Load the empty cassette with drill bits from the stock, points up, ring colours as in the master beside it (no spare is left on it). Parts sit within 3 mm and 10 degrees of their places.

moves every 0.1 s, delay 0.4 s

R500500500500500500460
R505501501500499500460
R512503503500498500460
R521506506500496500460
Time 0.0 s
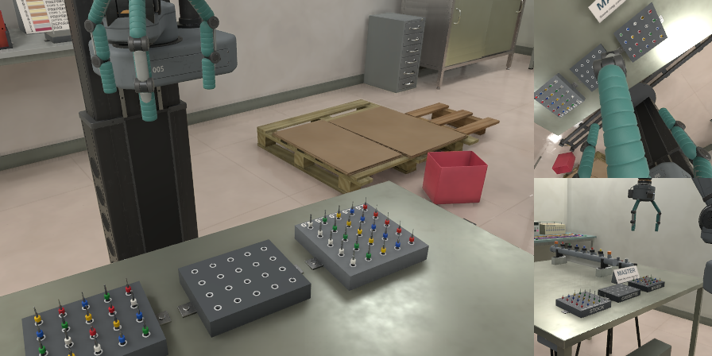C527 R465545393500600500419500442128e446464449

R529510507500495500460
R536514509500494500460
R540517510500493500460
R541519510500492500460
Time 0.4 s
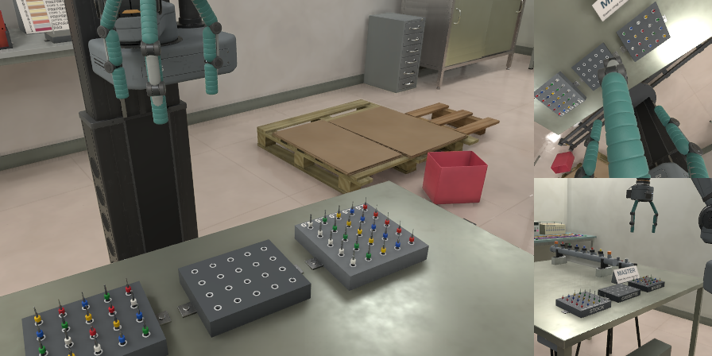C527 R468546394500600500420500440110e448465449

R541520510500492500460
R541521510500492500460
R541522510500491499460
R541523510500491499463
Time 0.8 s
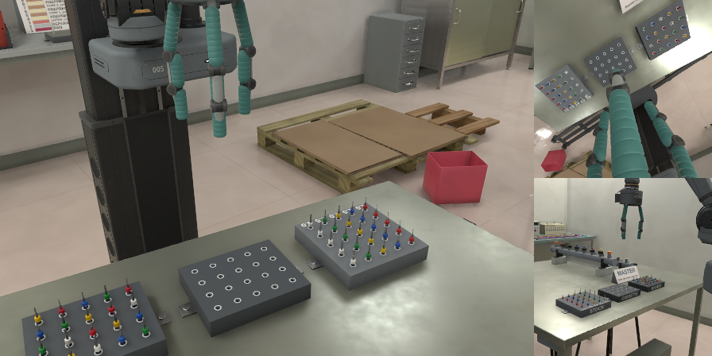C527 R484552398500600500426500433074e456466449

R541524510499491499500
R541525510499490500500
R542526511500490500500
R542527510500490499500
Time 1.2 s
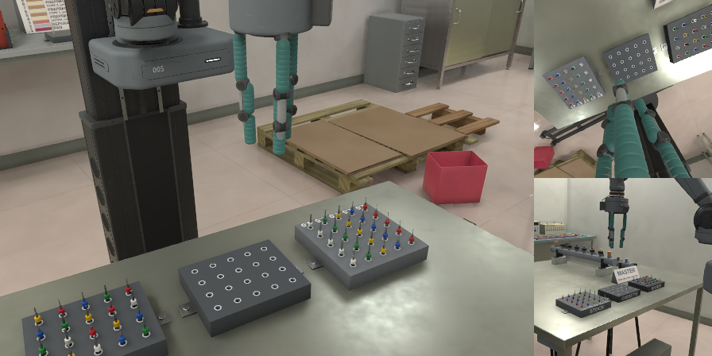C527 R502562402500600500435500424038e468470448

R541528509500491499500
R541528509500491499500
R541528510499491499500
R541529510499492499500
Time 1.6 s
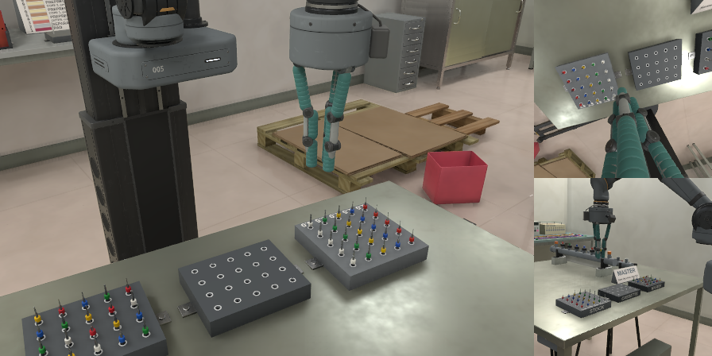C527 R520573407499600500447500415015e481477448

R541529510500493499500
R538528508500493499500
R533525507499494499500
R526519505499495499500
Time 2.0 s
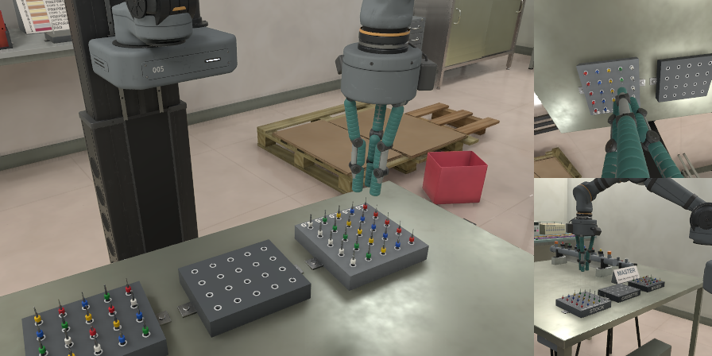C527 R535584411499600500458500409015e495489448

R518512503499496499500
R510507501500497499500
hold
hold
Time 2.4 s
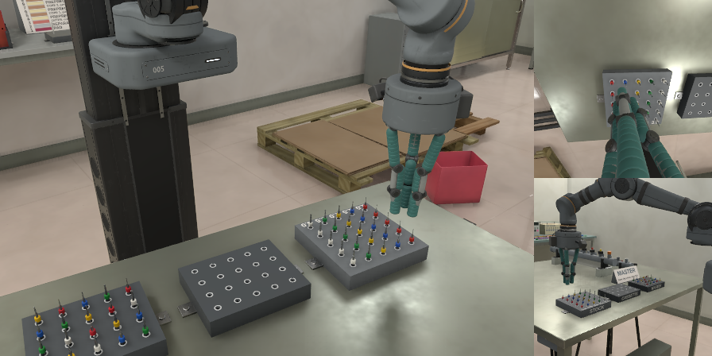C527 R553597416499600500468500405015e508503450

hold
R500501500
R501506500
R501512500
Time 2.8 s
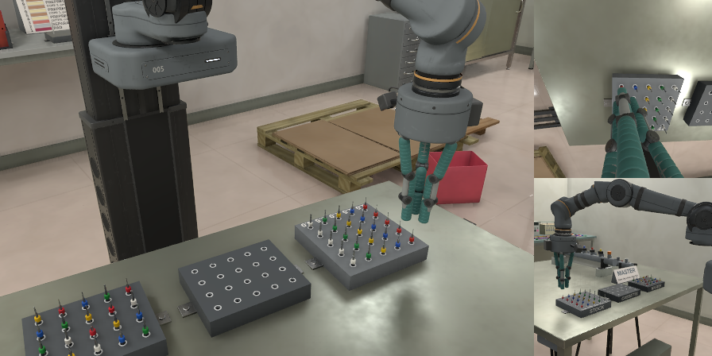C527 R557600416500600501471501404015e512509451

R501517500
R500520500
R500519499
R500516499
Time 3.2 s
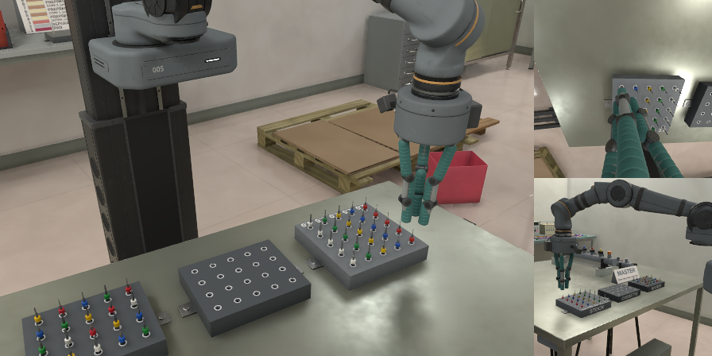C527 R557601416500600501471501404015e512510450

R501510500
R500505501
R500501500
hold
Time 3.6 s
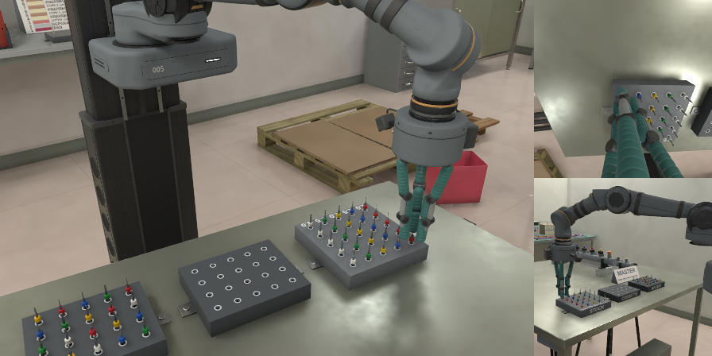C527 R557609416500600501471501404015e513515450

hold
R500500500500500500485
hold
hold
hold
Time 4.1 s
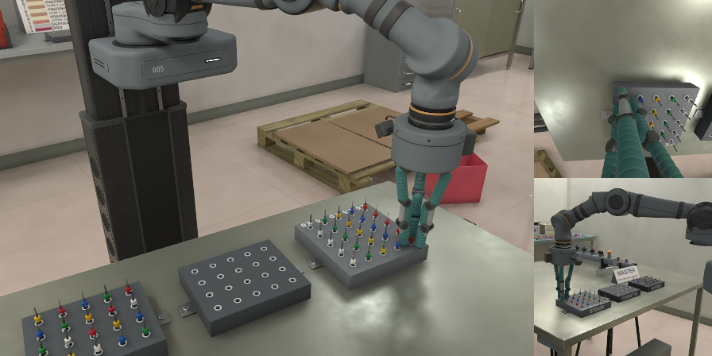C527 R557611416500600500471500404015e513517450

hold
hold
hold
hold
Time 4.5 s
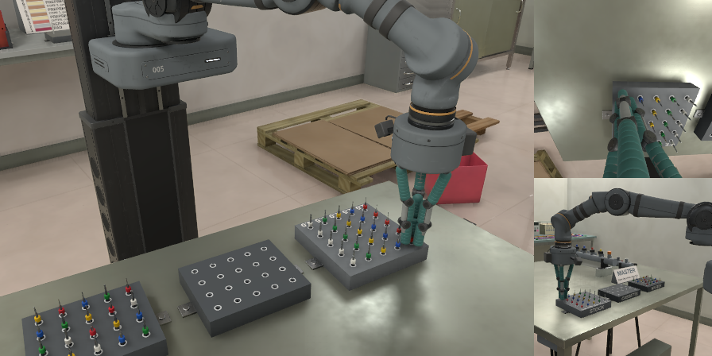C527 R557611416500600500471500404007e513517450

R500497500
R500491500
R500483500
R500475500
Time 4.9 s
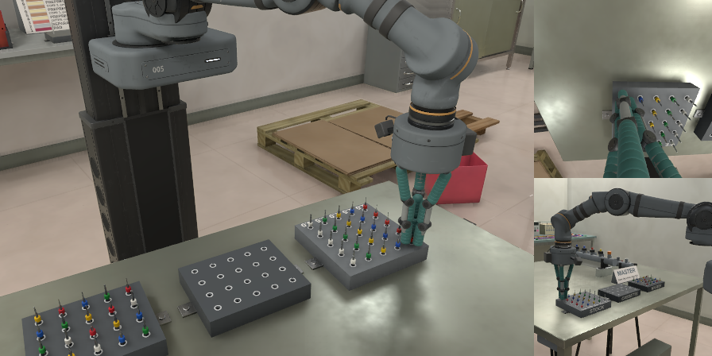C527 R557611416500600500471500404006e513517450

R495473498
R485478493
R473485487
R462491482
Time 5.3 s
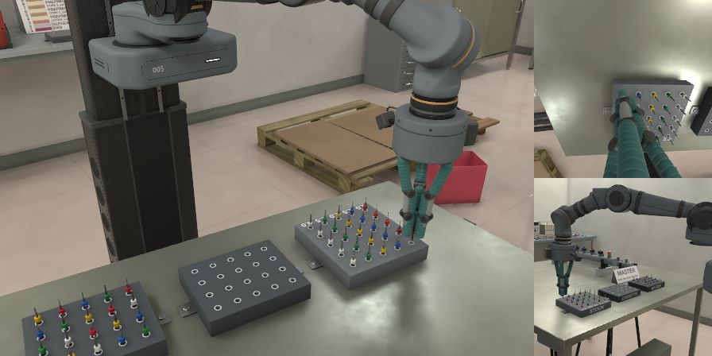C527 R557608416500600500471500404006e513514450

R456495479
R453498478
R453500478
R453500478
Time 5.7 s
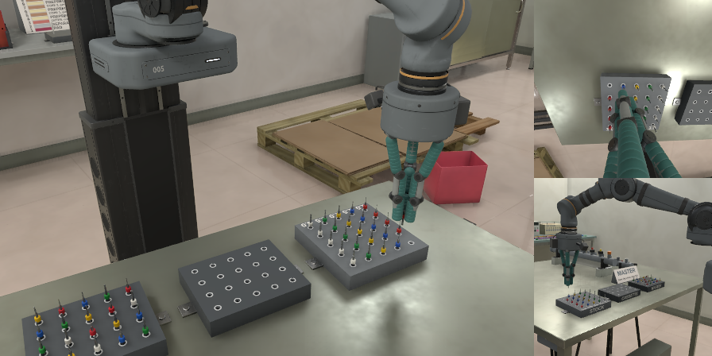C527 R549598412500600500471500404006e508505448

R453500478e468492484
R453500478e468493485
R453500478e469495485
R454500478
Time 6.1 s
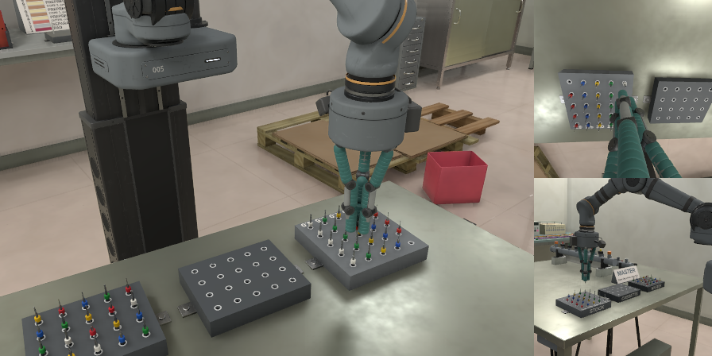C527 R529597402501600500471501404006e494496441

R454500477
R453500477
R455502478
R460506481
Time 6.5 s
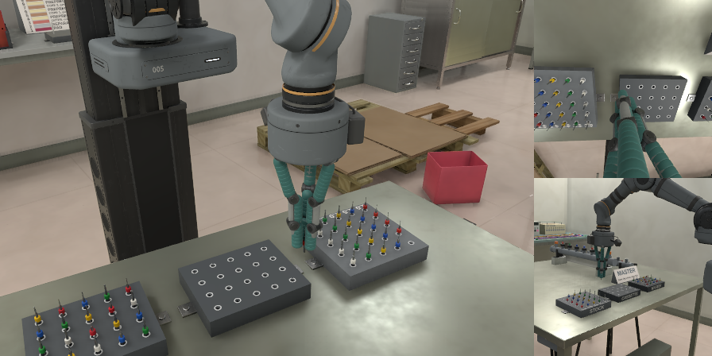C527 R508597393500600500471501404006e481493435

R469509485
R479511489
R488510494
R495505497
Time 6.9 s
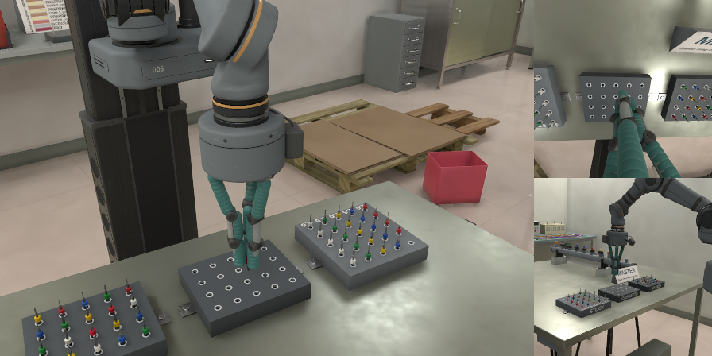C527 R489597383500600501471501404006e468492429

hold
hold
hold
R500513501
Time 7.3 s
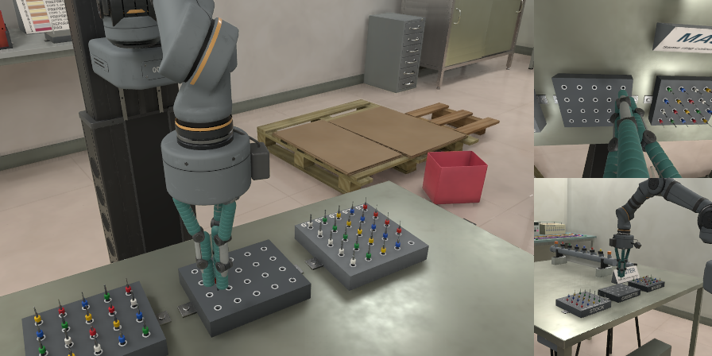C527 R481602379500600501472501404006e462495425

R499525501
R500524499
R500515499
R500508500
R500505500
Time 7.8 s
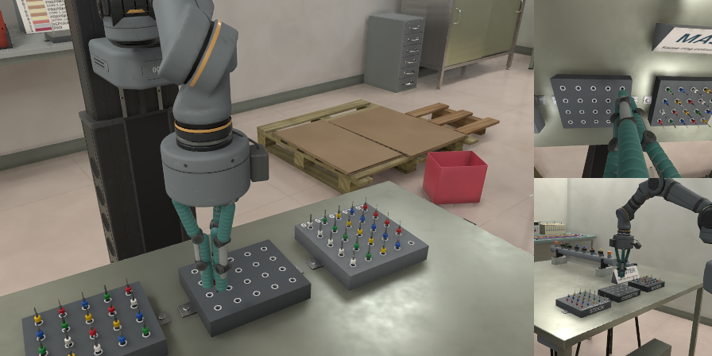C527 R481602379500600500471500404006e462497424

hold
hold
R500501500500500500510
R500501500500500500509
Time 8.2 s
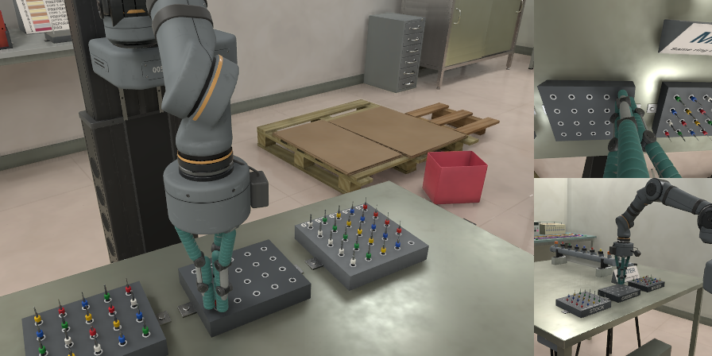C527 R480611379500600500471500404006e462501422

hold
hold
R500499500
R500493500
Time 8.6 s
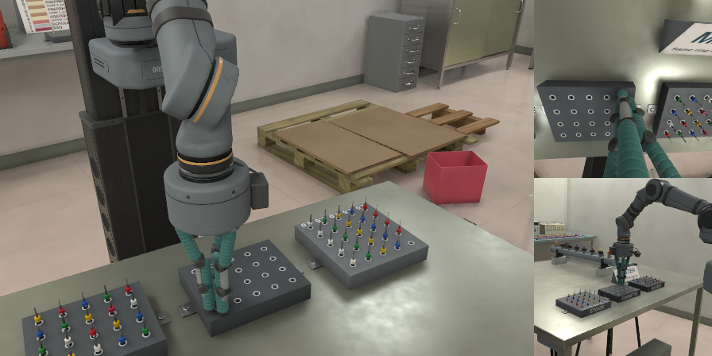C527 R480611379500600500471500404006e463502422

R500486500
R500479500
R501477502
R510479507
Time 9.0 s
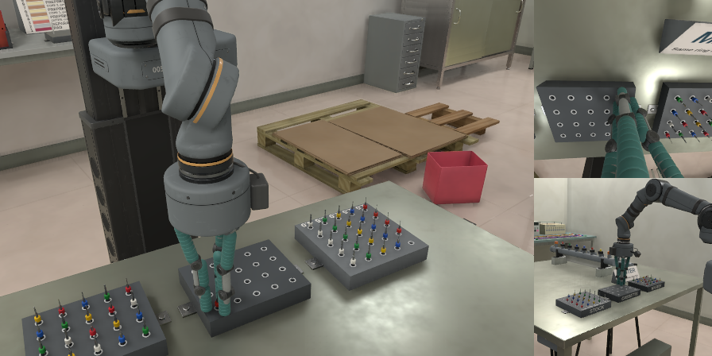C527 R480612379500600500471500404015e463502422

R521484513
R533490519
R539494524
R543497526
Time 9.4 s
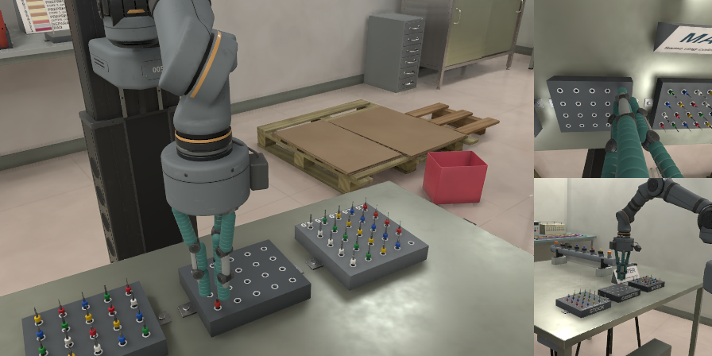C527 R480604379500600500471500404015e462496424

R542499526
R543499526500500500500
R542499526
R543500526
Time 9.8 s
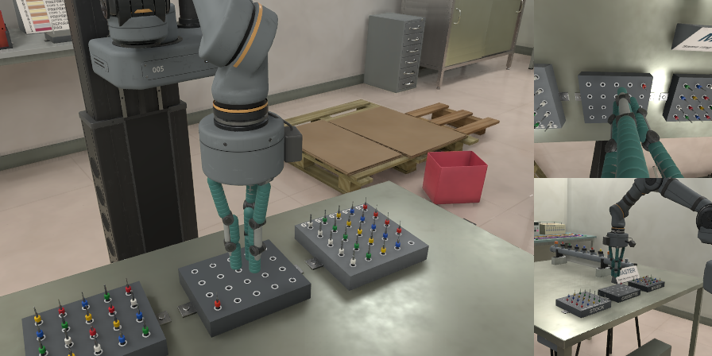C527 R491599385500600500471500404015e469492430

R543500526
R542500526
R541501525
R537503522
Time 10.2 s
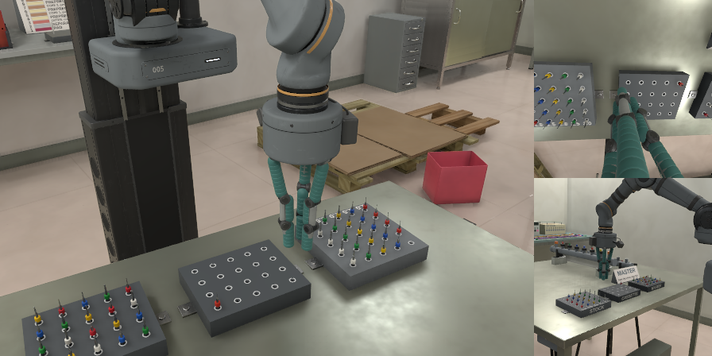C527 R509598397500600500471500404015e482491437

R531505519
R522509513
R513513507
R505518502
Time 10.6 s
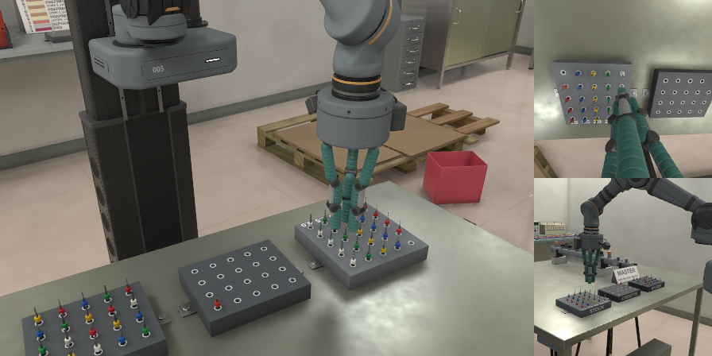C527 R528598408500600500471500404015e494493444

R501521500
R500520500
R500515500
R500510500
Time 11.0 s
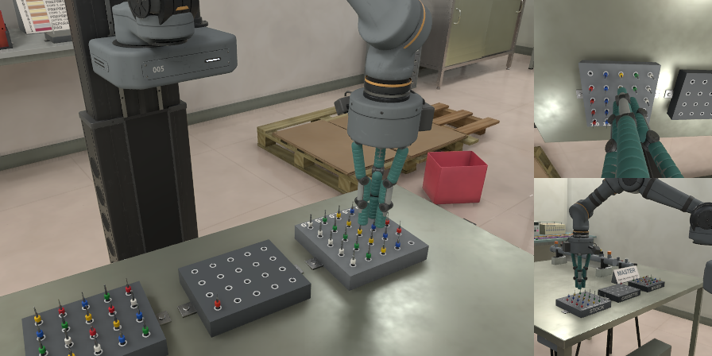C527 R540602416500600500471500404015e501497448

R500505500
R500502500
hold
hold
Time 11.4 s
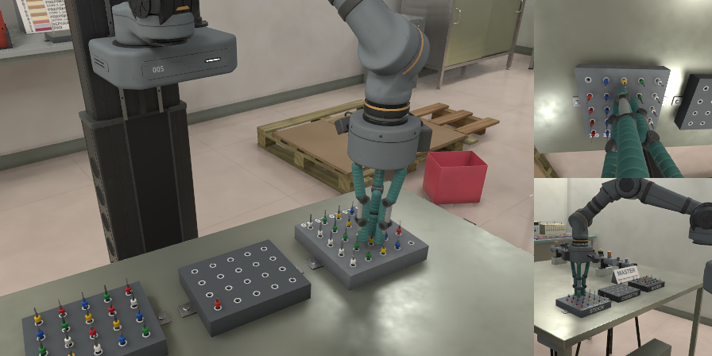C527 R540610416500600500471500404015e503502446

R500500500500500500485
hold
hold
hold
hold
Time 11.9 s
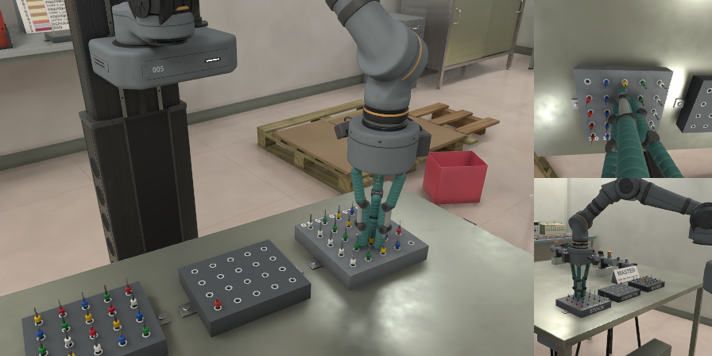C527 R540611416500600500471500404015e503503446

hold
hold
hold
R500499500
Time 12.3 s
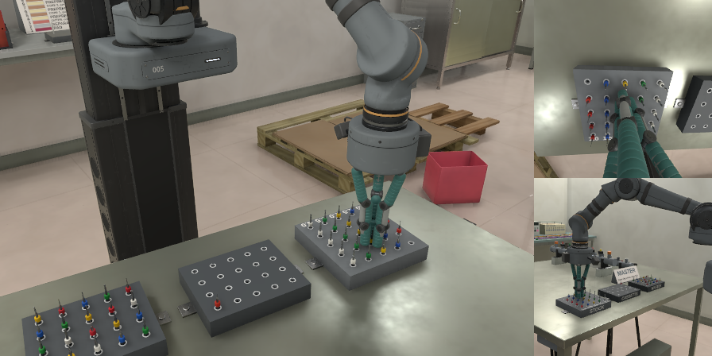C527 R540612416500600500471500404006e503503446

R500493500
R500487500
R500479500
R498474499
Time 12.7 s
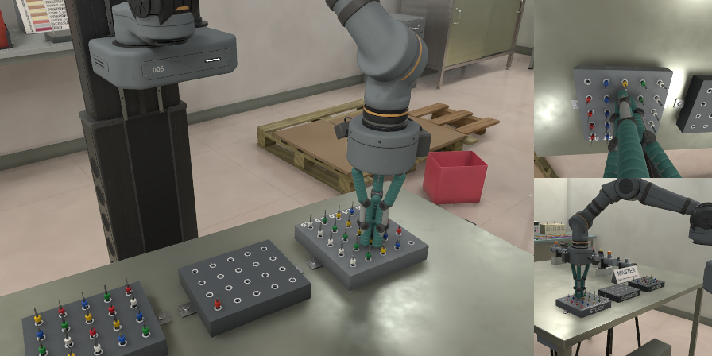C527 R540612416500600500471500404006e503503446

R490475495
R481481489
R469488481
R461493475
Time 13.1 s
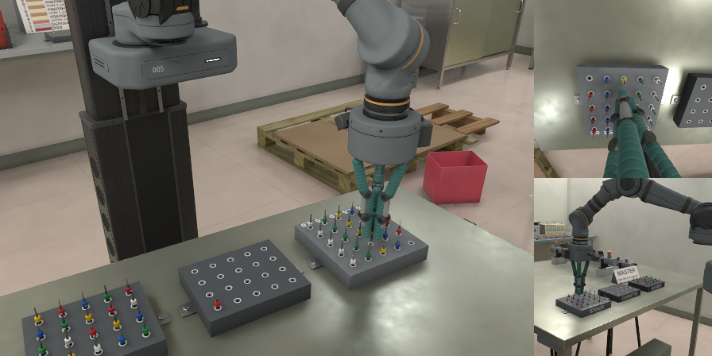C527 R540606416500600500471500404006e502499447

R456497472e468495482
R455500473
R456500473
R456500473
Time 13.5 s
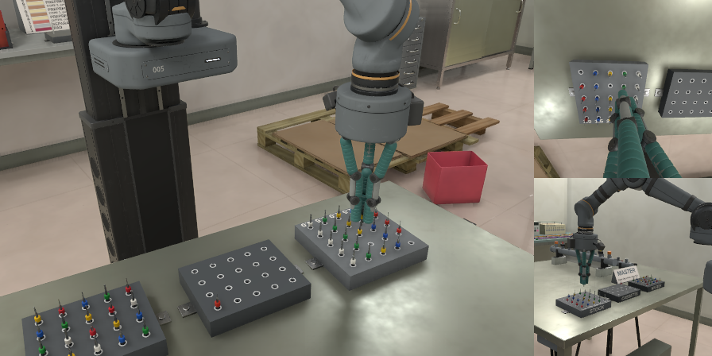C527 R533597411500600500471500404006e496493445

R456500473
R456501473
R460504475
R466508478
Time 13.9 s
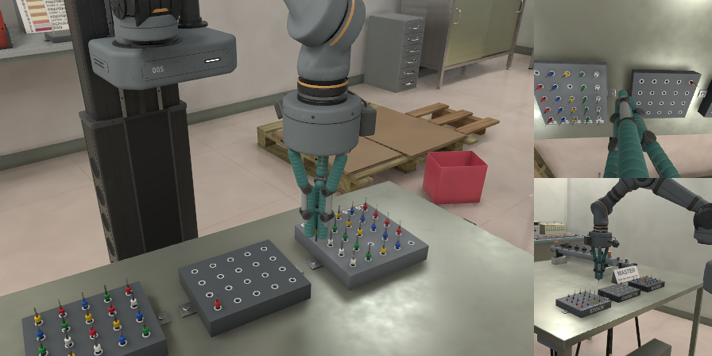C527 R516597401500600500471500404006e482491438

R475514484
R483517490
R492511495
hold
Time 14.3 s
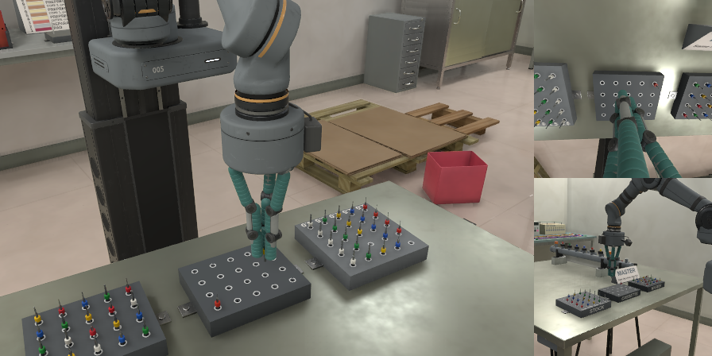C527 R495597388500600501471501404006e470491430

hold
hold
R501510500
R501520499
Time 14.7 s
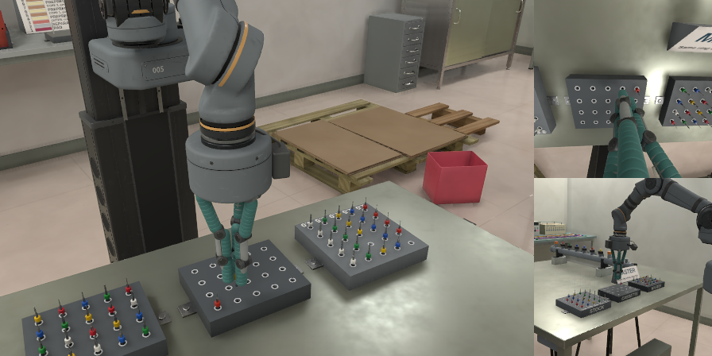C527 R487603383500600500471501404006e466495426

R501520499
R501514500
R500508500
R500505500
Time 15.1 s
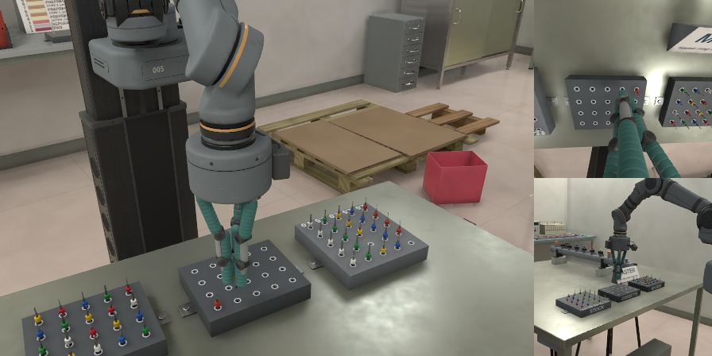C527 R487603383500600500471500404006e466496426

hold
hold
R500501500500500500510
R500501500500500500509
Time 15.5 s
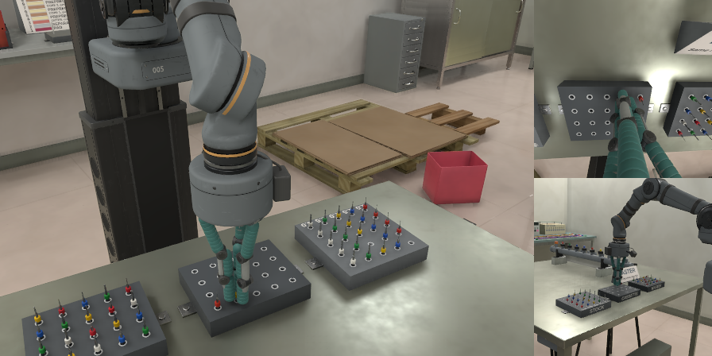C527 R487611383500600500471500404006e467501424

hold
hold
R500498500
R500493500
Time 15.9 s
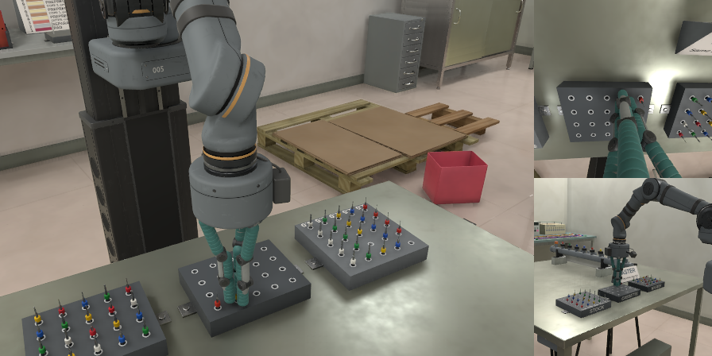C527 R487612383500600500471500404007e467501424

R500486500
R500480500
R501476502
R509479509
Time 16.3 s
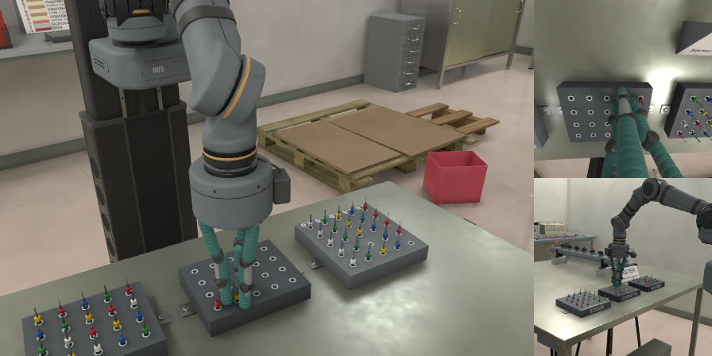C527 R487612382500600500471500404015e467501424

R518485517
R529490525
R534494530
R537497533
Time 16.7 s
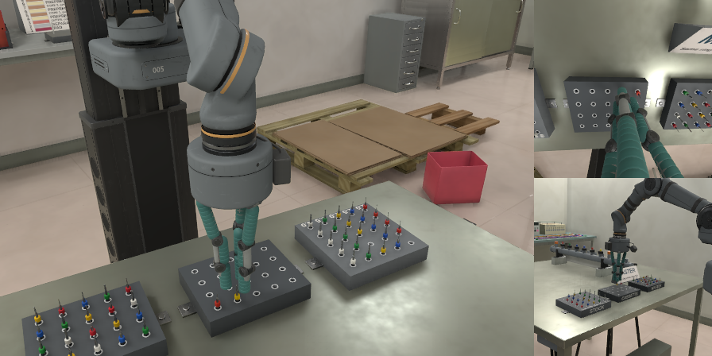C527 R487604383500600500471500404015e466496426

R537499533
R537499533
R536500533
R533502530
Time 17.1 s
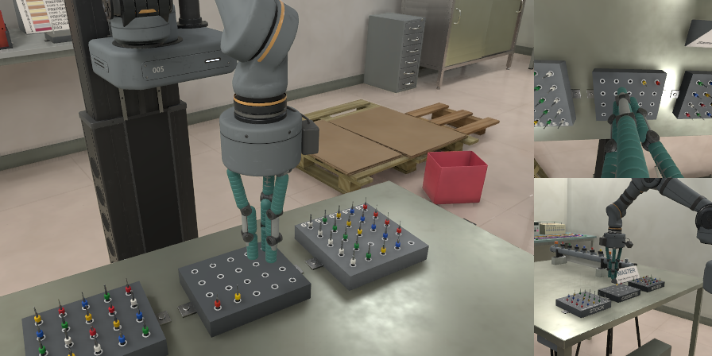C527 R496599391500600500471500404015e473490433

R528505524
R519510517
R511513510
R504518504
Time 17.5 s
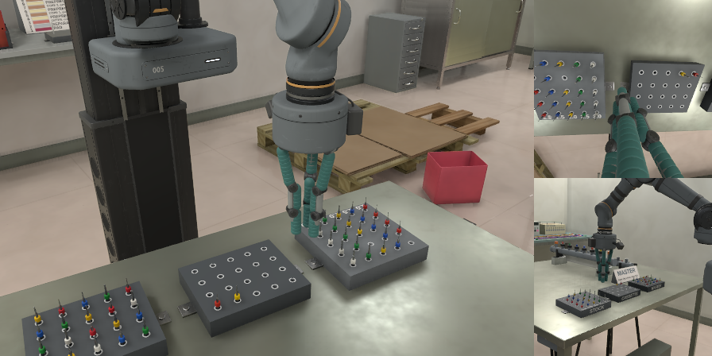C527 R514598407500600500471500404015e484487441

R501521501
R500520500
R500515499
R500509499
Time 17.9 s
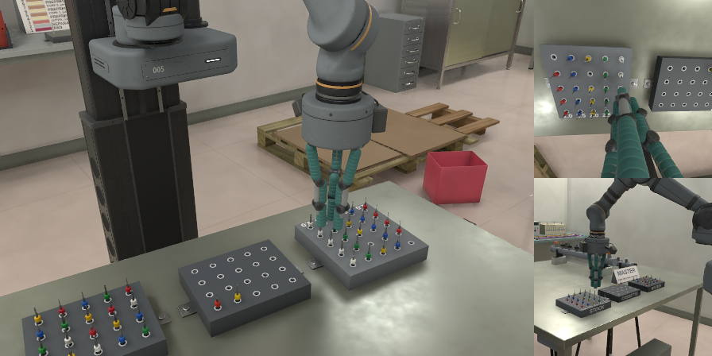C527 R523602415500600500471500404015e491489445

R500505500
R500502500
hold
hold
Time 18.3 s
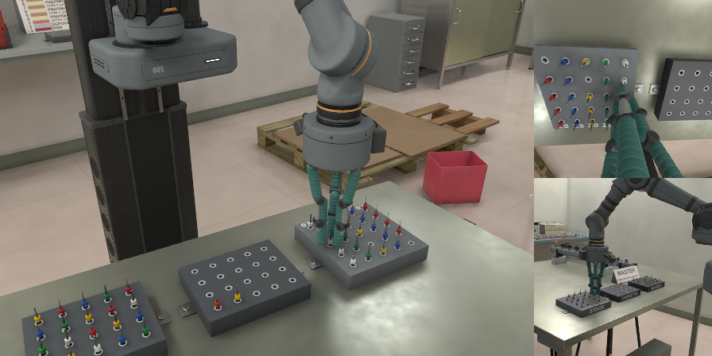C527 R524610415500600500471500404015e493494443

hold
hold
R500500500500500500485
hold
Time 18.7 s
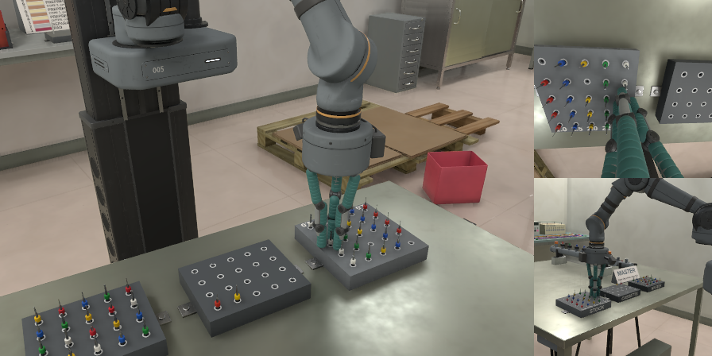C527 R524612415500600500471500404015e493495443

hold
hold
hold
hold
